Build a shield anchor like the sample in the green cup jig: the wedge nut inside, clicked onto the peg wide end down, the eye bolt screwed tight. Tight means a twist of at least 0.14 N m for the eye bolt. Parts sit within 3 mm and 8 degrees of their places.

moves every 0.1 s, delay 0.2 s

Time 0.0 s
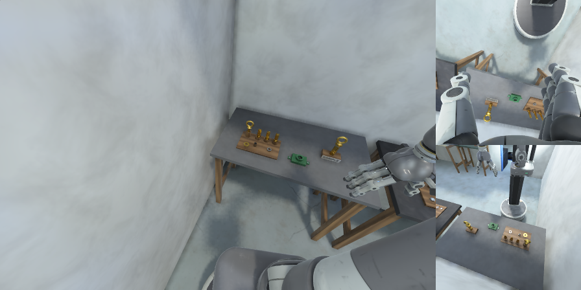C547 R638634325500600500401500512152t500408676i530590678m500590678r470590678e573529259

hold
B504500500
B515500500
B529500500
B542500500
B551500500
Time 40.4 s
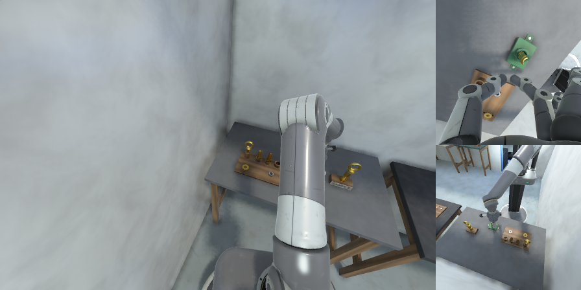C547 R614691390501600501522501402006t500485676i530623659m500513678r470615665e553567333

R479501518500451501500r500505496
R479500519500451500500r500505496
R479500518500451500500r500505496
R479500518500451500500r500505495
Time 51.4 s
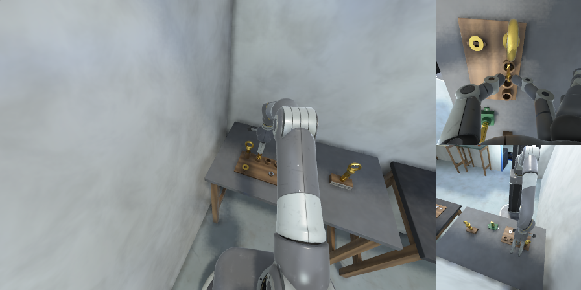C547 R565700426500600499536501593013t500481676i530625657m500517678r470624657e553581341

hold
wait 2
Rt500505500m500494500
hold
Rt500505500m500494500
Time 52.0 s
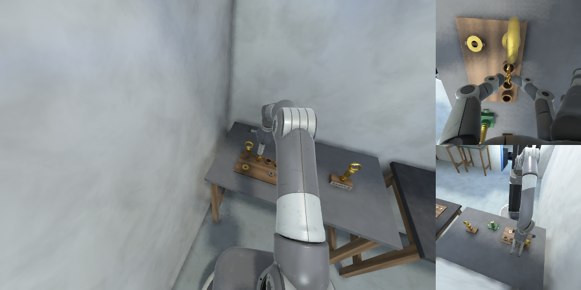C547 R565701426500600500536500593011t500482676i530625657m500516678r470624657e553581342

Rt500505500m500494499
Rt500502500m500498499
Rt500502499i500498502m500495498r500499501
Rt500505498i500493506m500491496r500496504
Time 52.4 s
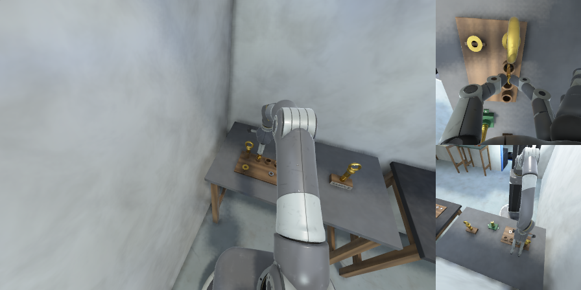C547 R565701426500600500536500593002t500486676i530625657m500511679r470624657e553581342

Ri500493506r500493506
R500495500t500506497i500492506m500490496r500492506
R500485500i500492506r500492506
R506477493501499500500i500492506r500492506
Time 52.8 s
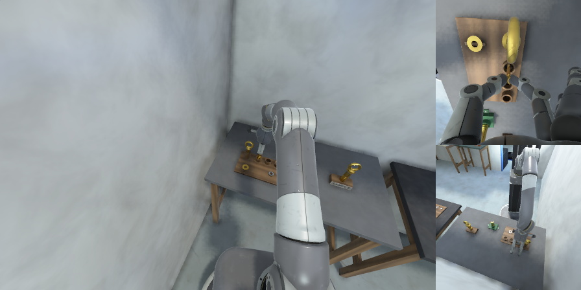C547 R565700425500600500536500593000t500486676i530618663m500510678r470618662e553581341

R515475481500497500500t500505498i500492505r500492505
R525481469500492500500i500492505r500492505
R532492462500487500500t500506498i500492505m500489496r500492505
R534499459499484500500t500507497i500492505m500488495r500492505
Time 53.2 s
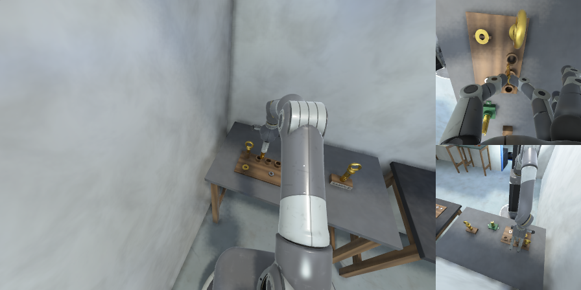C547 R571691418500600501530499595000t500487675i530608670m500510678r470608669e556570335

R534500458499482500500i500492504r500492504
R535500458499481500500i500495502r500491504e528481476
R535500458499481500500i500496501e528484476
R535500458499481500500i500496501e524485476
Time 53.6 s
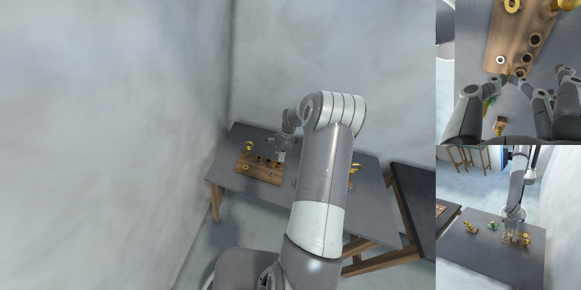C547 R587691400500600500503500600000t500487675i530598675m500509678r470598674e567559325

R534500458499481500500e522486476
R534500458499482500500e522488476
R535500458500482501500e522489476
R537500461500482501500e522492477
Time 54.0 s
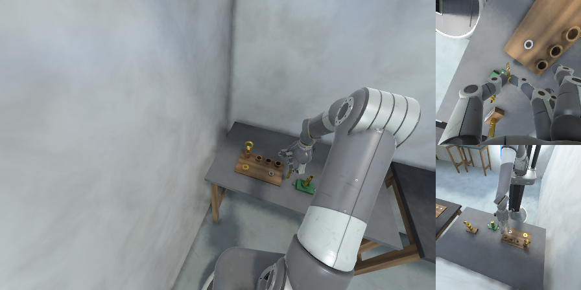C547 R602691381500600500474500596000t500487675i530594676m500509678r470595676e578553314

R540500466499481500500e523497479
R543500478499482499500
R546500496500484500500
R535501512500489500500
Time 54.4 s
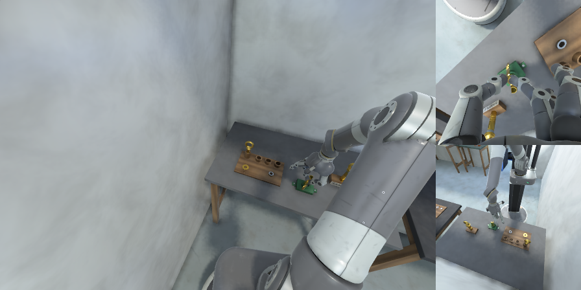C547 R620691367500600500447500585000t500487675i530594676m500509678r470595676e588552305

R512502520499495500500
R496500519
R495499510500499499500
hold
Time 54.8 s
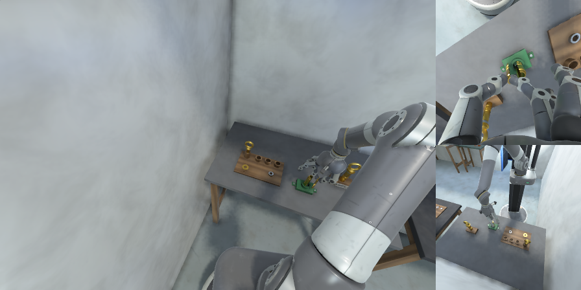C547 R628691373499600499438500579000t500487675i530594676m500509678r470595676e593557308

hold
hold
hold
R497501502502502501500
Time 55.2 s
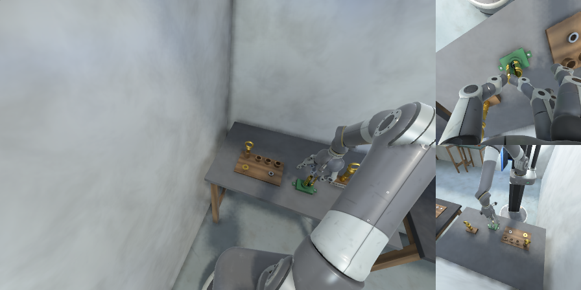C547 R628691374500600500438500578000t500487675i530594676m500509678r470595676e593557308

R495503504503503501500
R495504505502502501500
R496505504
R498505502
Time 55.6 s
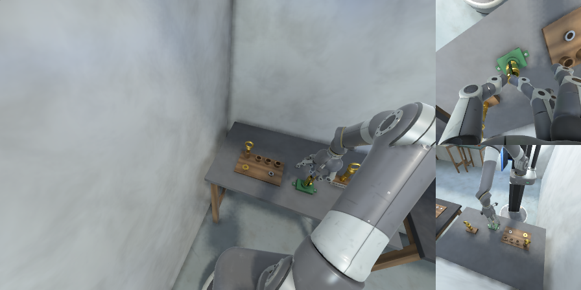C547 R626692376499600503440497580000t500487675i530594676m500509678r470595676e593558308

R499504501
R500504500501500500500
R501505499502500501500
R502506497506500505500
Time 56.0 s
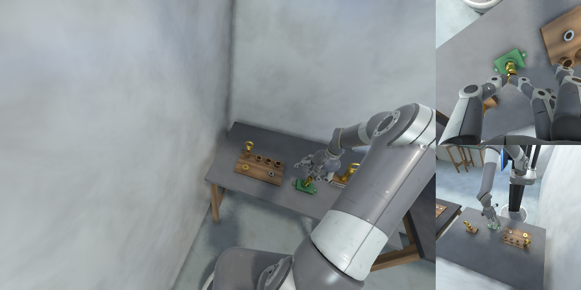C547 R626694376498600503440496580000t500487675i530594676m500509678r470595676e594559309

R502506496511500509500
R503506496513500510500
R503505497513500509500
R501503499508500506500
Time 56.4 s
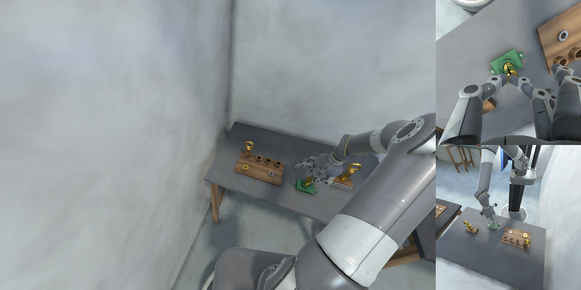C547 R626697375488598516442480579000t500487675i530594676m500509678r470595676e603561301

hold
R499499501501500501500
hold
hold
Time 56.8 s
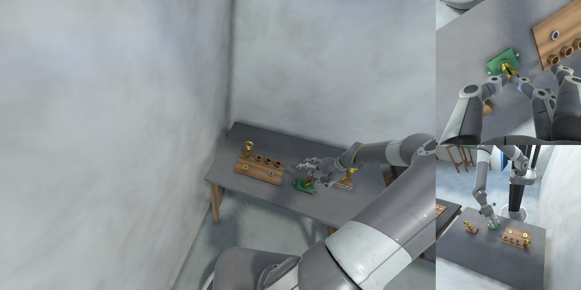C547 R627698375483596523443471577000t500487675i530594676m500510679r470595676e609562295

R501500499t500505498m500489495
Rt500502499m500495498
R500500499t500499500m500501500
Rt500498500m500502500
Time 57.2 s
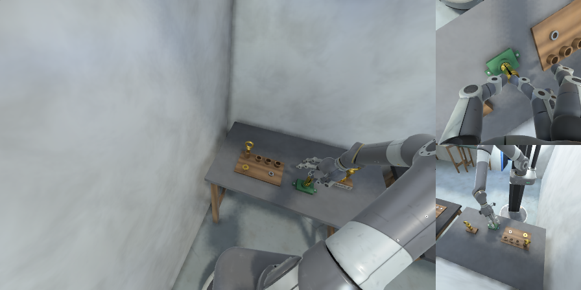C547 R627698375483596523443471577000t500487675i530594676m500510679r470595676e609562295

Rt500498500m500502500
hold
Rt500499500i500504498m500502500r500504498
R500498500t500501500
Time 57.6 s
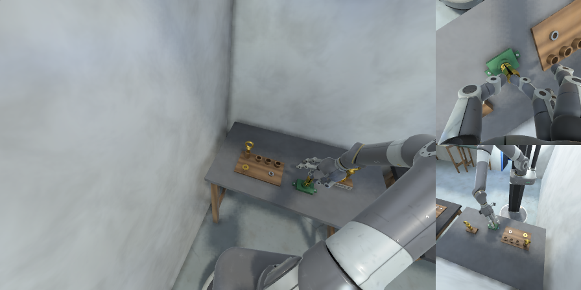C547 R627698375482596523443471577005t500485675i530594676m500513679r470595676e609562295

R499497501
R499495502i500506497r500506497
R499493502i500509496r500509496
R499488501i500509495m500500499r500509495
R499483500t500499500i500512493r500512493
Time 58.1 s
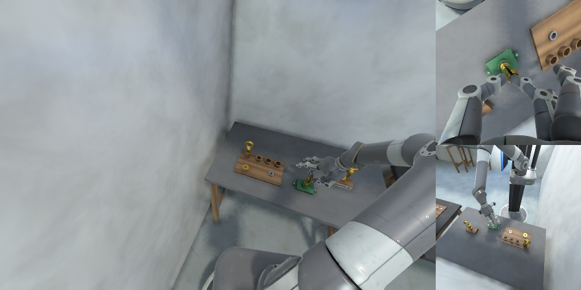C547 R626696375482596523443471577005t500486675i530600673m500514679r470601673e608561295

R500482499i500513492r500513491
R500484500t500499501i500511492r500512491
R500491500i500510492r500510493
Ri500507494r500507495
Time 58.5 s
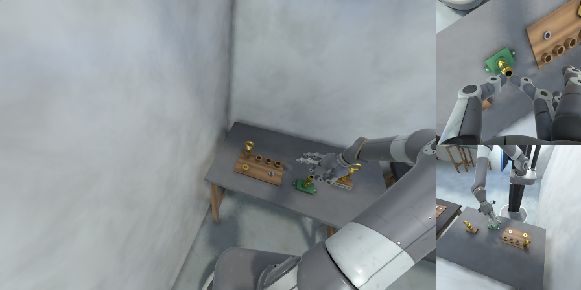C547 R626689375483596523443471577005t500485675i530615664m500514678r470616664e606557293

Ri500505496
Ri500503498
Rt500499500
Rt500489504m500511504
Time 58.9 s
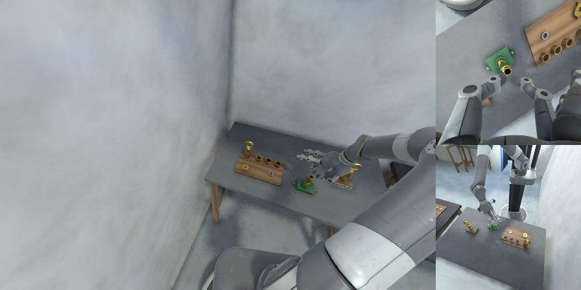C547 R626688375482596523443471577006t500484676i530624658m500514678r470624657e605557293

Rt500467508m500536507
Rt500444505m500557504
Rt500438497m500561496r500500499
Rt500454493m500543492
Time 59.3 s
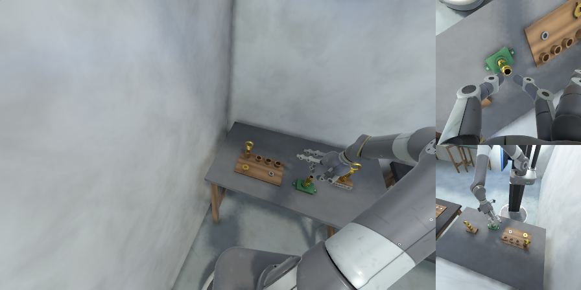C547 R626688376482596523443471577047t500466682i530625657m500536684r470624657e605557293

Rm500523494r500501499
Rt500484495
Rt500491497
R499499500t500500498m500496500
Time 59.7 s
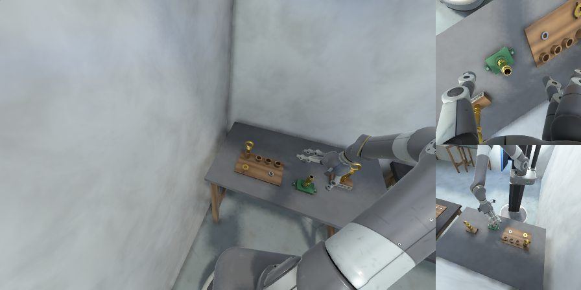C547 R626688376482596523443471577152t500413678i530625657m500589678r470625656e605557293

R495493502500499500500t500512499m500487500
R490489505499498499500
R482493509498496498500t500510499m500490499
R476501512497494498500t500508500m500489500
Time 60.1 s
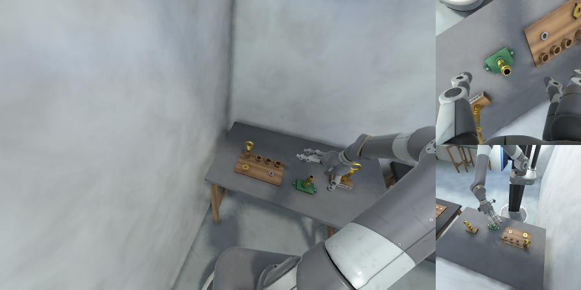C547 R625686376482596523442471576142t500416676i530625657m500581679r470625657e603555293

R475505513497492498500t500507500m500488500
R475507513497491498500t500507500m500488500
R475507512497491497500t500507500m500489500
R474507513497491497500t500507500m500488500
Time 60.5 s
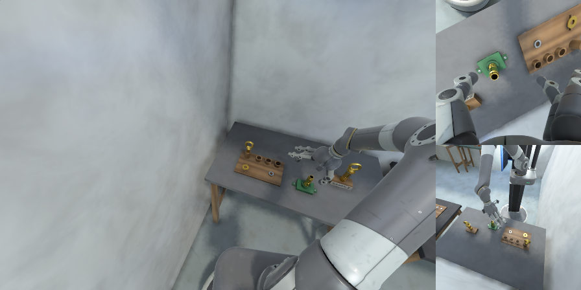C547 R615686381483597517434476571119t500425676i530625657m500567678r470625657e599556300

R474507513497491497500t500508500m500488500
R475508513498491497500t500509500m500488500
R475508512498491496500t500509500m500488495
R475507512498491496500t500509499m500488489
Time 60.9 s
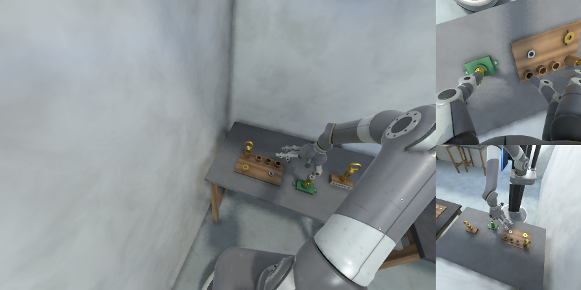C547 R603690386486598511423482562097t500433676i530625657m500553678r470625657e593557308

R474507513498491496500t500509499m500487483
R475508512498491496500t500510500m500489487
R476510512498490496500t500510499m500491493
R476511512498491496500t500512492m500497498
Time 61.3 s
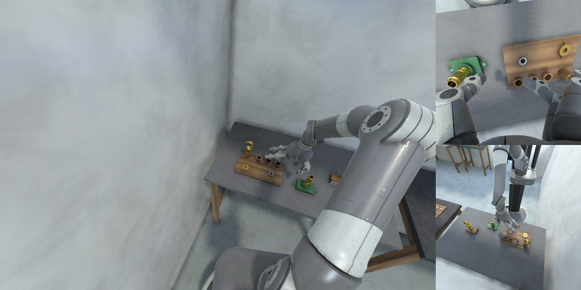C547 R592693392491599506415489551069t500443676i530625657m500535664r470625657e586560315

R478515511498491497500t500512488m500497500
R481518509498491497500t500512484m500499500
R487523506499492496500t500511489
R491525504500493496500t500506498m500496499r500499501
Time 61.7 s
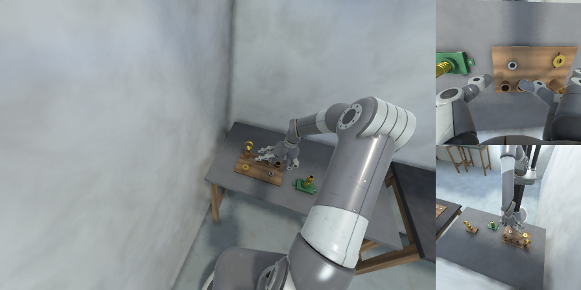C547 R582699397495600501408495538048t500459667i530625657m500530660r470625657e581565323

R496525502500495498500t500503504i500497503m500488495r500495505
R499521500500497499500t500497502i500500499m500501500r500500501
R500513499t500500497i500500499m500504501r500501499
Rt500501496i500502498
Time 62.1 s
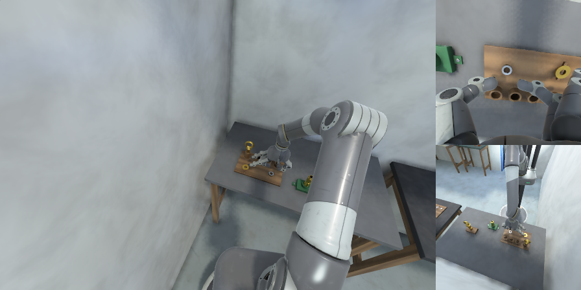C547 R579710398499600500404500529033t500467662i530623658m500523658r470623659e579571329

hold
Rt500502499r500503497
R501502500
R500510499r500504496
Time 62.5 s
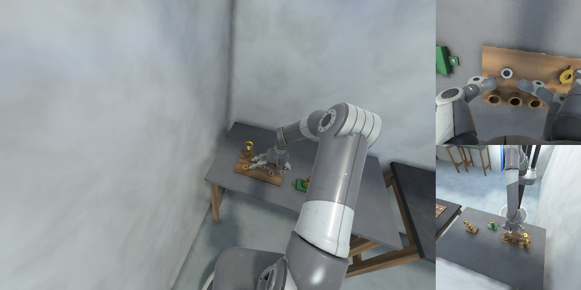C547 R579712398500600500404500529038t500467658i530625656m500529660r470622660e578572330

R500519499t500501500
R500523500
R500521500r500504496
R500512500
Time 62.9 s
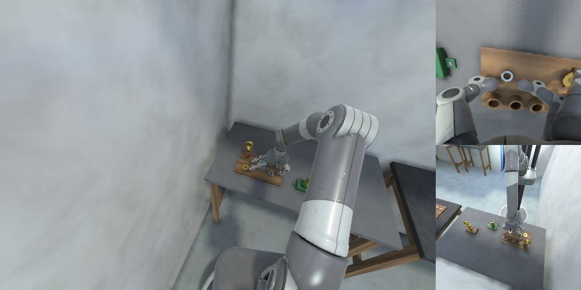C547 R579718398500600500404500529037t500468658i530625657m500529660r470622659e579576332

hold
hold
hold
R500500500t500504500m500496500r500503497
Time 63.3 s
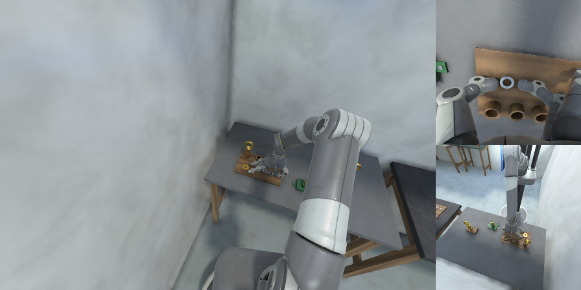C547 R579722398500600500404500529037t500469658i530625657m500529660r470622659e579578333

Rt500505500
Rm500496500
Rt500504500m500496501r500503497
Rm500496501
Rt500503500m500495500
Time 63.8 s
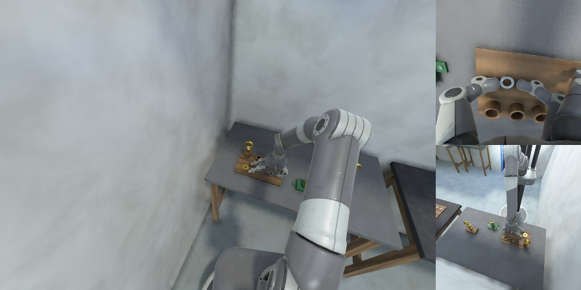C547 R579722398500600500404500529029t500472658i530625657m500525659r470621660e579578333

Rt500503500m500495500
Rt500504500m500495500
Rt500500499i500499501m500498499
Rt500502498i500494505m500495497r500501499
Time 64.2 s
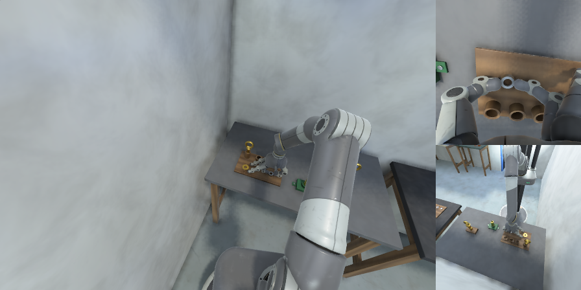C547 R579722398500600500404500529022t500475658i530625657m500520661r470620661e579578333

R500500500i500493506r500497502
R500494500t500504498i500492506m500495498r500496503
R500485500i500492506m500494498r500496503
R501472500i500492506r500497502
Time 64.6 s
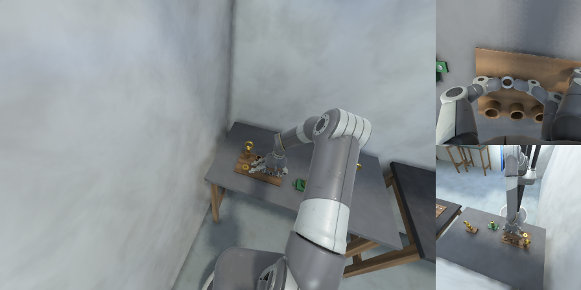C547 R579722398500600500404500529021t500475658i530619661m500519660r470616665e579577333

R504461498500501500500i500492505r500498502
R515457493500502500500i500492505r500499501
R527462488499503500500i500492505
R539473483499503500500i500492505m500494497r500499500
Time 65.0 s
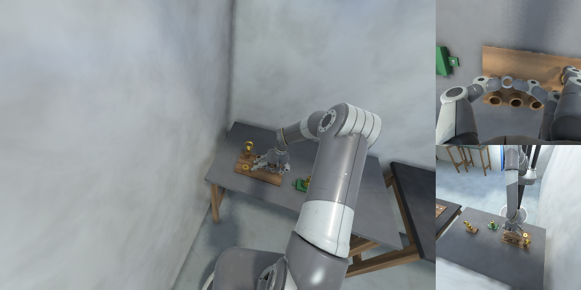C547 R581708397500600501404500529021t500475658i530609669m500519660r470609670e579567326

R546485479499503500500i500492505
R549491478i500493503r500498501
R549491479500502500500r500494503
R548492479500503500500
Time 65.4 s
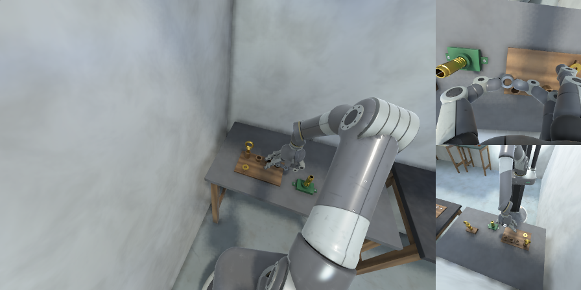C547 R599698389500600500406500534021t500475658i530600674m500519660r470607670e587561317

R546493479500503500500i500498501r500494503
R536498484r500494503
R524502489
R511503495r500495502
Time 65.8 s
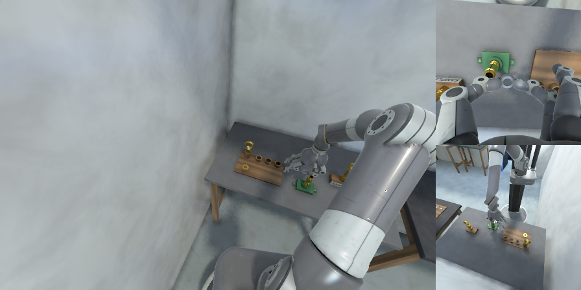C547 R619694380500600500407500537021t500475658i530596676m500519660r470601673e595560310

R503501499
hold
hold
R500502499
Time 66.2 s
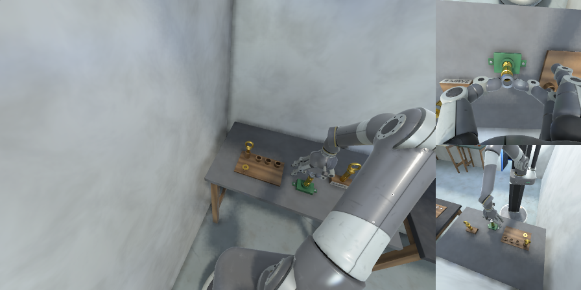C547 R624695378500600500407500537021t500475658i530595676m500519660r470595676e597561309

R501503498
R501504499
R500505500
R500505500
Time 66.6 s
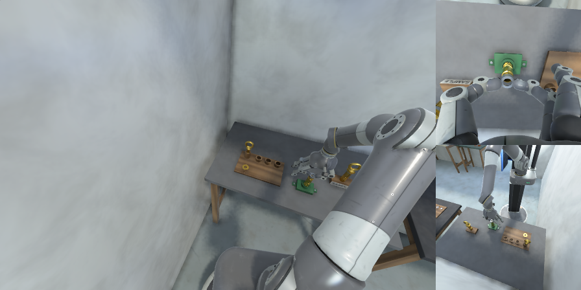C547 R624696378500600500407500537021t500475658i530595676m500519660r470595676e597562309

R500504500
R500504500
R500504500
hold
